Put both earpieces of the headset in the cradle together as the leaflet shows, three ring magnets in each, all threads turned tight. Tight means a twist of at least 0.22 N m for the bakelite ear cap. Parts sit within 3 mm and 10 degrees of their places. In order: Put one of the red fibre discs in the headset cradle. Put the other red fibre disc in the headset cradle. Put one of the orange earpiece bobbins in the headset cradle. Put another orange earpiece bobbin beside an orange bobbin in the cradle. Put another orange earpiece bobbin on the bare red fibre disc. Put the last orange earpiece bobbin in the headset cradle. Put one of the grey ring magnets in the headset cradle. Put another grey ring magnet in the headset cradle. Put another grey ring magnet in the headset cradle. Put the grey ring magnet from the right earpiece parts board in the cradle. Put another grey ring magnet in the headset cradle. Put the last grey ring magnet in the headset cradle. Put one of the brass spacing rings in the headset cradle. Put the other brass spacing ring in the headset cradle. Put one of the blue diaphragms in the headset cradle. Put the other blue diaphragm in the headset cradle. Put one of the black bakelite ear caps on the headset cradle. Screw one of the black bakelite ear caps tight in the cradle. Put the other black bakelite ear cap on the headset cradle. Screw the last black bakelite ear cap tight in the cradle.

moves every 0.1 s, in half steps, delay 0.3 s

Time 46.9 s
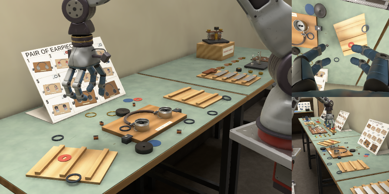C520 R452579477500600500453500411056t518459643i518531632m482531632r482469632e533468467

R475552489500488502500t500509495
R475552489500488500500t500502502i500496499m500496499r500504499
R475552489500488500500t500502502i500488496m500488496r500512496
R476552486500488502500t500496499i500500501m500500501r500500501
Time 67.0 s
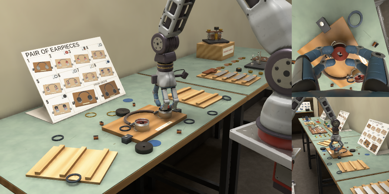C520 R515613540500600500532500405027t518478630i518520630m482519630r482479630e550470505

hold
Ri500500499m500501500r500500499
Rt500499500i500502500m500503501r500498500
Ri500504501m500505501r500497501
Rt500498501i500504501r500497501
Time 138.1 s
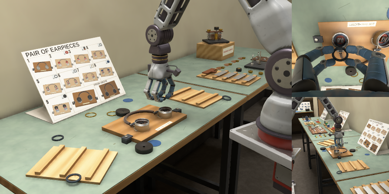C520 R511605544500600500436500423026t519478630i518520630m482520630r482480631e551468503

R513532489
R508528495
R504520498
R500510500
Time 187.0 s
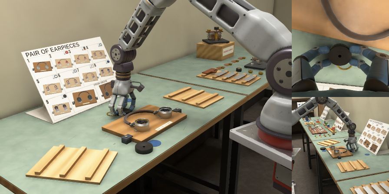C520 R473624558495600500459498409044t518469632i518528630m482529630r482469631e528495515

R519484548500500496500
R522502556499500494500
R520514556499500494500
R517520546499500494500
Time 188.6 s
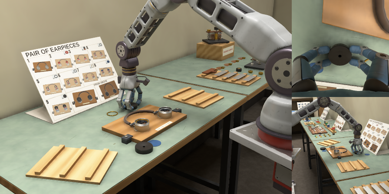C520 R480624575500600500459500409045t518468632i518529631m482530631r482468631e531501524

hold
Rm500502501r500499501
Rt500500499i500503503m500502503
hold
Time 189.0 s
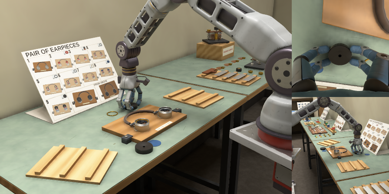C520 R480624575500600500459500409048t518466635i518530631m482531631r482467633e531501524

Ri500502502
hold
R500498500
R500492500
R498484498t500502497i500498498m500499498r500502498
R489462491500506500500t500505497i500495497m500495497r500505497
R476446479500514500500
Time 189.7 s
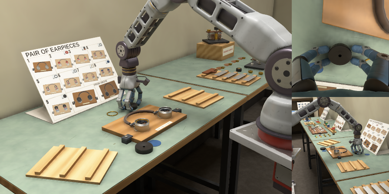C520 R480624575500600500459500409052t518467634i518534633m482534634r482466634e531501524

R454460461500522500500t500499501i500499500m500499500r500501500
R438492444500528500500t500502499i500495498m500495498r500505498
R438516446500528500500t500499500i500499500m500499500r500502500
R449528455500522500500t500499500i500498499m500497499r500503499
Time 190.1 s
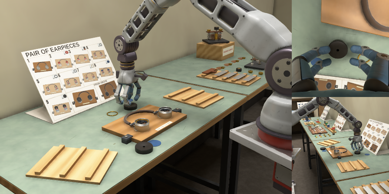C520 R476615572500600500452500412043t518471631i518530630m482530631r482470631e530496520

R464532468500512500500t500501500i500501501m500501500r500499500
R476524480
R489514493r500499500
R498506496
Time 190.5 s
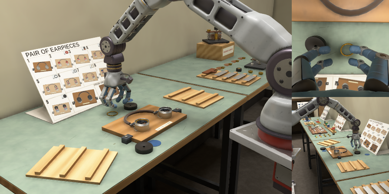C520 R465618563500600500438500421042t518470631i518528630m482528630r482472631e524499516

R500502500
hold
R500500500
hold
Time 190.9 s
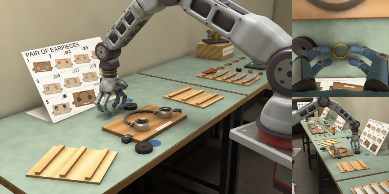C520 R462622560500600500437500422041t518472631i518529631m482529630r482471630e522502515

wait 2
R500504500
R500508500
R498510500
R498508500
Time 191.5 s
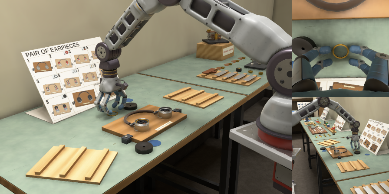C520 R462622560500600500437500422041t518472631i518529631m482529630r482471630e522502515

R500508500
R500510500
R500510500
R500508500
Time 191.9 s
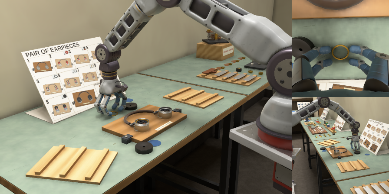C520 R461624560500600500437500422041t518472631i518529631m482529630r482471630e521503515

R500508500
R500510500
R500500500
Rm500500501
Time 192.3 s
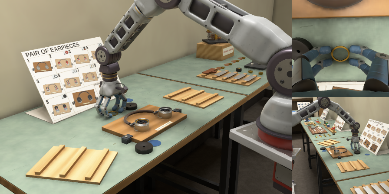C520 R461626560500600500437500422041t518472631i518529630m482529630r482471630e521504516

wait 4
Rt500502500i500498500m500498500r500502500
R500500500500502500500t500505500i500495500m500495500r500505500
hold
Ri500495500m500495500r500505500
Rt500502500i500496500m500496500r500505500
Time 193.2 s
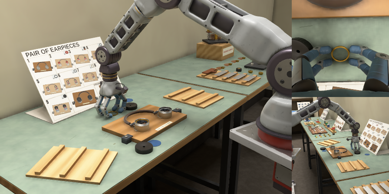C520 R461626560500600500437500423038t518474631i518527630m482527631r482473630e521504516

Rt500497500i500499500m500499500r500501500
Rt500499499i500498499m500498499r500501499
hold
Rt500502499i500496499m500496499r500503499
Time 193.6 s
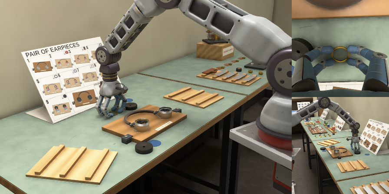C520 R461626560500600500436500423031t518476631i518523631m482524631r482477631e521504516

Ri500497499
Rr500504499
hold
hold
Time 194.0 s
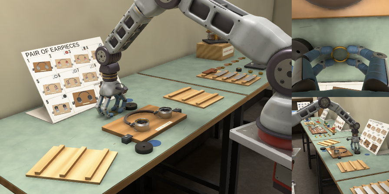C520 R461626560500600500436500423032t518475630i518523630m482523630r482476630e521504516

R502494500
R506486497
R523468493
R545454487
R568444481
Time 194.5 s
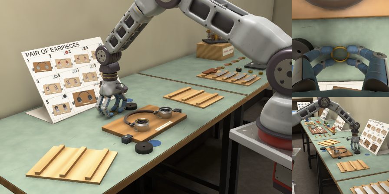C520 R462624560500600500436500423032t518475630i518523630m482523631r482476631e521503515

R588448472
R599450471
R603456469
R603462469
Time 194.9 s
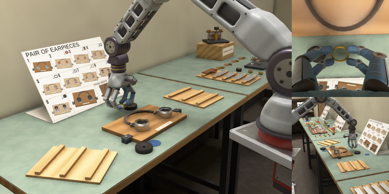C520 R473615556500600500436500423032t518475630i518523630m482523631r482476631e528493513

R597468467500498498500
R586480473
R570490476
R548500483
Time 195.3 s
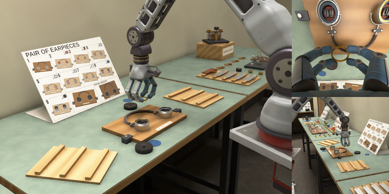C520 R495606549499600500436500423032t518475630i518523630m482523631r482476631e542476507

R531504489
R513506495
R506504497
hold
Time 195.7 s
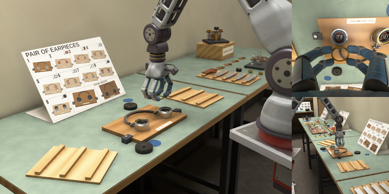C520 R509604544500600500437500422032t518475630i518523630m482523631r482476631e551468503

R500500500
hold
hold
hold
R502502498
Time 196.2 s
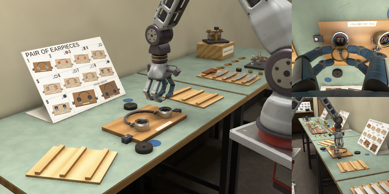C520 R510605544500600500437500422032t518475630i518523630m482523631r482476631e551468503

R508506495
R515512488
R520520484
R518526484
R515530488
R507528493
